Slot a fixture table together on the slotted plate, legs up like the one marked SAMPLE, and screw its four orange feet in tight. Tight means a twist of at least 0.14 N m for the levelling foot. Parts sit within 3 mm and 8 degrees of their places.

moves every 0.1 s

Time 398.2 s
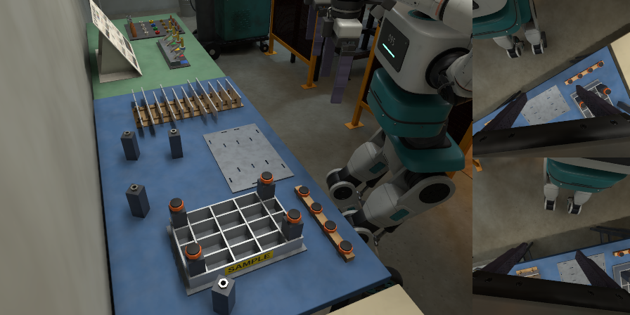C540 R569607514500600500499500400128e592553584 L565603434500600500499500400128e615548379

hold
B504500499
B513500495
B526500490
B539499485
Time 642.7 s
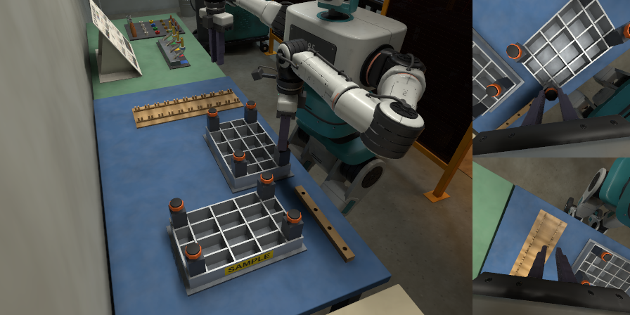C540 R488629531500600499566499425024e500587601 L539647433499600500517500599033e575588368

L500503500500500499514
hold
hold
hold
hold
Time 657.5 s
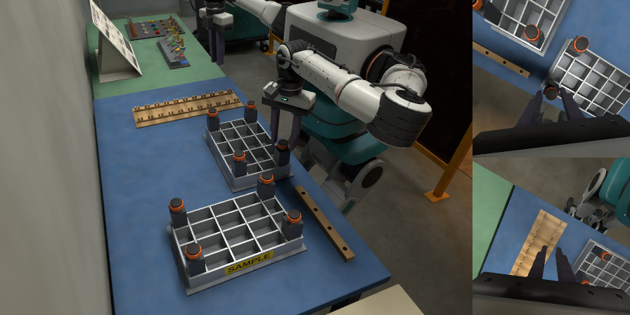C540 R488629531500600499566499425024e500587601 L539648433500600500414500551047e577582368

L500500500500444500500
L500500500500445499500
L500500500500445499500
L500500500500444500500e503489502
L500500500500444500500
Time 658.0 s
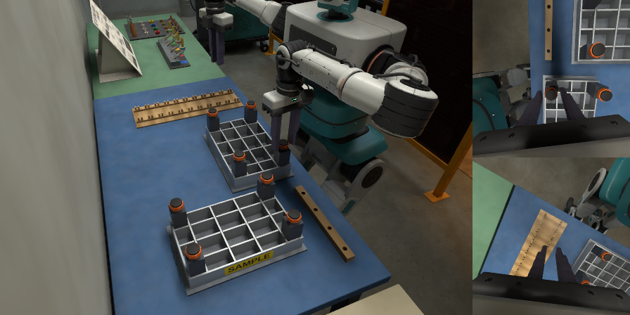C540 R488629531500600499566499425024e500587601 L539648433500600500420500440047e578578369

L500500500500444500500
L500500500500444500500
L500500500500445500500e502490503
L500500500500445500500
L500500500500444499500
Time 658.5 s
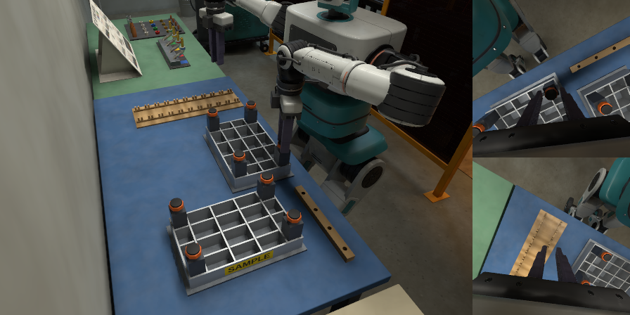C540 R488629531500600499566499425024e500587601 L539648433500600500504500400047e579573370

L500500500500444499500e502488504
L500500500500444500500
L500499501500444500500
L500500500500445500500
L500500500500449500500e503488504
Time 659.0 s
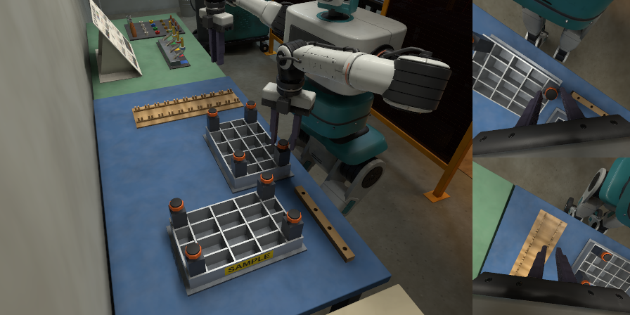C540 R488629531500600499566499425024e500587601 L539648433500600500594500465046e580567372

L500500500500468500500
L500500500500489500500
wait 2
L500500500500500500460
L500500500500500500460
L500500500500500500460
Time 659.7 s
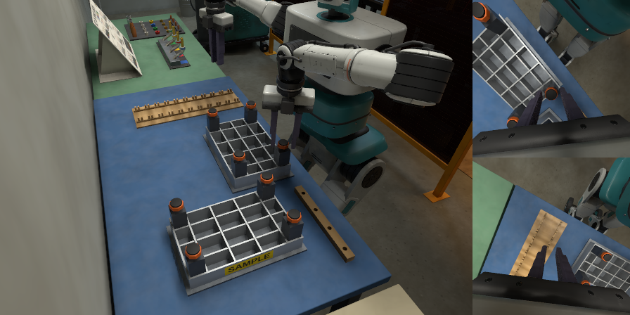C540 R488629531500600499566499425024e500587601 L539648433500600500599500483046e581565372

hold
L500500500500501500467
hold
L500501500500513500500
L500502500500535500500
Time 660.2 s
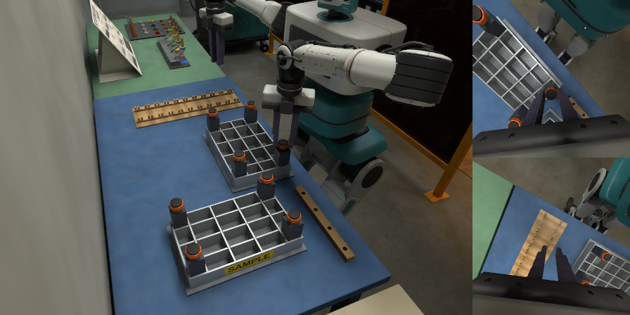C540 R488629531500600499566499425024e500587601 L539648433500600500598500480032e581566372

L500503500500550500500
L500503500500555500500e497510497
L500503500500556500500
L500503500500557500500
L500503500501557500500e498511497
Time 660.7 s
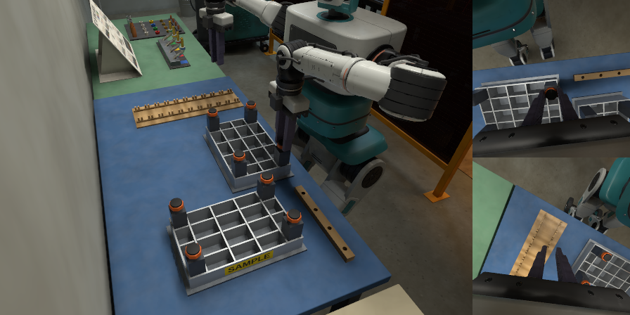C540 R488629531500600499566499425024e500587601 L539648433500600500529500404032e579572370

L500503500501556500500
L500503500500556500500
L500503500500556500500e497509498
L500503500501556500500
L501503500501556500500
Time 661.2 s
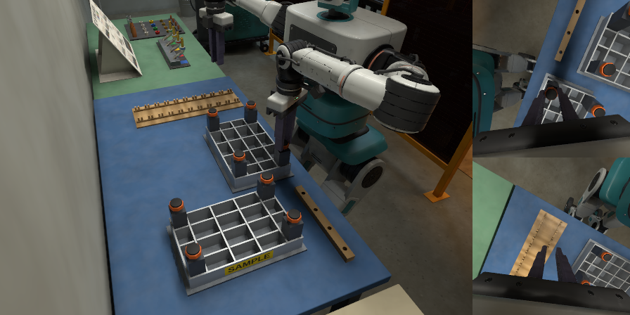C540 R488629531500600499566499425024e500587601 L539648433500600500438500421032e578576369

L501503500500556500500e498510498
L500503500500556499500
L500503499500557499500e497509499
L501503499500557500500
L501503500500556500500
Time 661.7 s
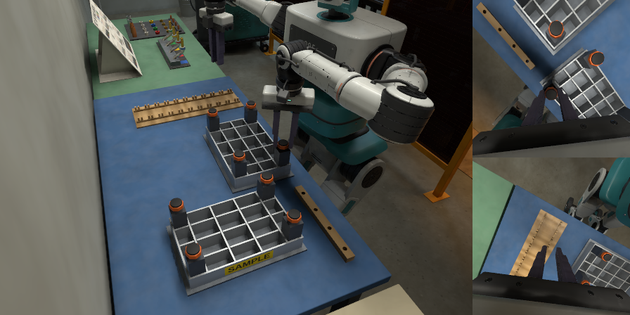C540 R488629531500600499566499425024e500587601 L539648433500600500404500527032e577581368

L500503499500556500500e498507500
L500503499500556500500
L500503499500556500500
L500503499500551500500
L500503500500542500500e499504500
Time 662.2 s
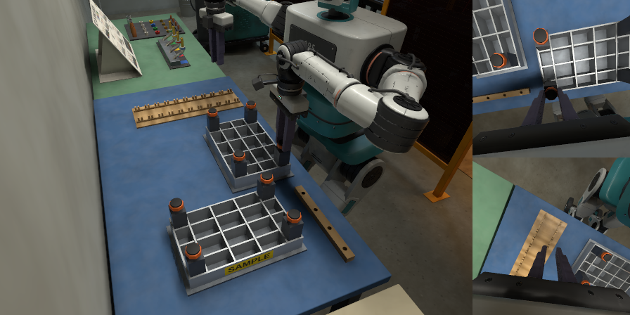C540 R488629531500600499566499425024e500587601 L539648433500600500474500596032e576586368

L500503500500537500500
L500503500500535500500
L500503500500535500500
L500503500500535500500
L500503500500528500500
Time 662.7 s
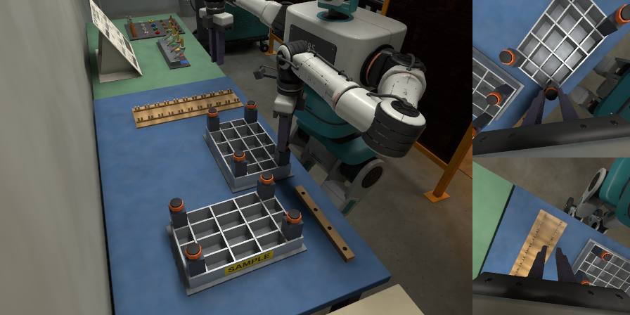C540 R488629531500600499566499425024e500587601 L539648433499600500532500595033e576588368

L500503500500515500500
hold
hold
L501502499500501500528
hold
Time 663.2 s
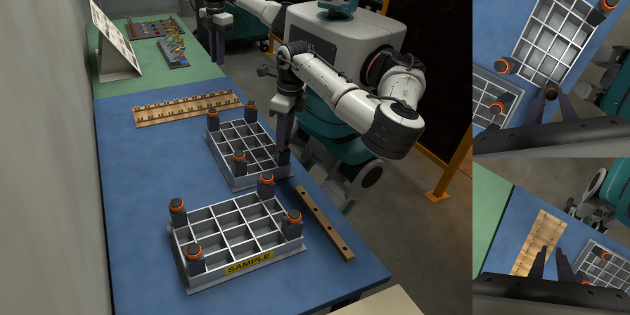C540 R488629531500600499566499425024e500587601 L539648433499600500549500587033e576589368

hold
L500502500
hold
hold
L500497500
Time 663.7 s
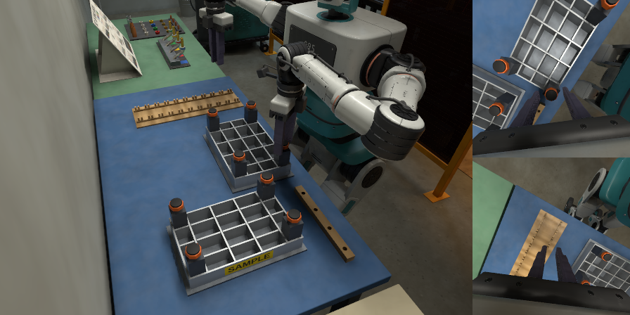C540 R488629531500600499566499425024e500587601 L539649433499600500550500587061e576589368

L501485497500499500500e503489501
L502473493499496500500e508481499
L507467482500488500500
L511466471500481499500
L514467464500478499500
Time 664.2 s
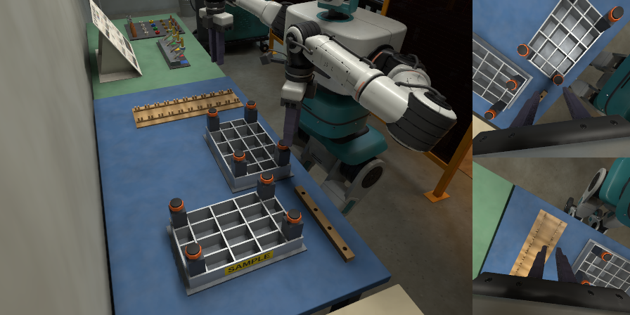C540 R488629531500600499566499425024e500587601 L543633423500600500530500595061e585582365

L514468463500477500500
L513472467500479500500
L511478474499483499500
L506488485499490499500
L501496495
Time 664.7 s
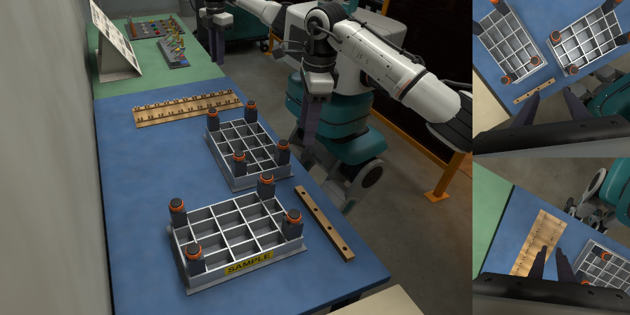C540 R488629531500600499566499425024e500587601 L548622410499600500501500600061e601580362

hold
hold
hold
hold
hold
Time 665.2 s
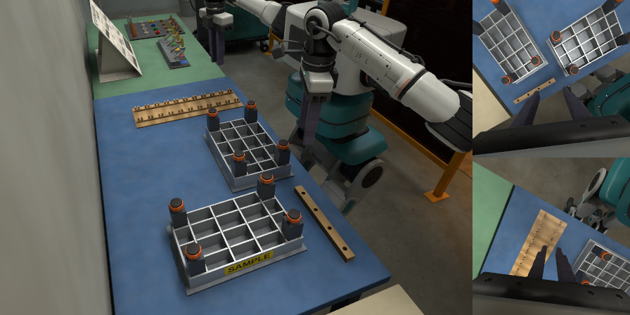C540 R488629531500600499566499425024e500587601 L548622410500600500501500600061e600580362

hold
hold
hold
hold
hold
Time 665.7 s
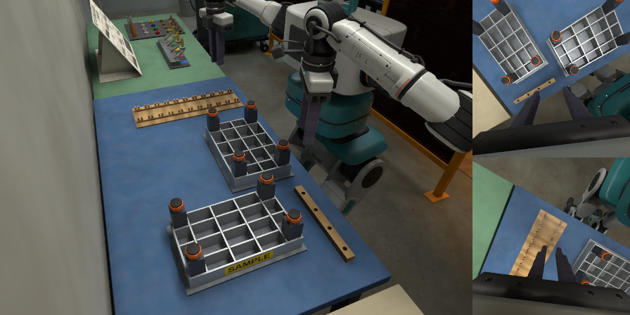C540 R488629531500600499566499425024e500587601 L548622410500600499501501600061e600580362

done
